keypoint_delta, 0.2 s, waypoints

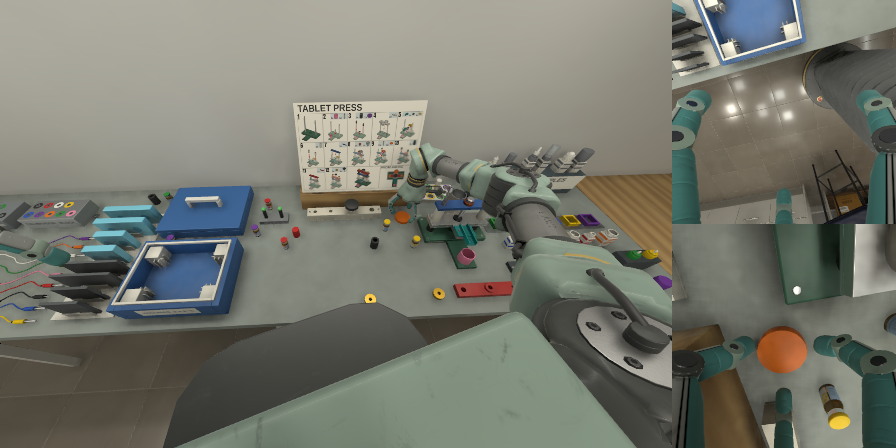R 263 639 571, 0 100 0, -60 0 -80, 65, tips 0 -40 146, 35 20 146, -35 20 146. L -408 228 108, 0 100 0, 95 0 31, 142, tips 0 82 147, 71 -41 147, -71 -41 147. Base. Camera 679, 0 78 63, 100 0 0

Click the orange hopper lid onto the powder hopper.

R500524499495499495505500508t500503500i496498500m504498500 L500500500 B500500500
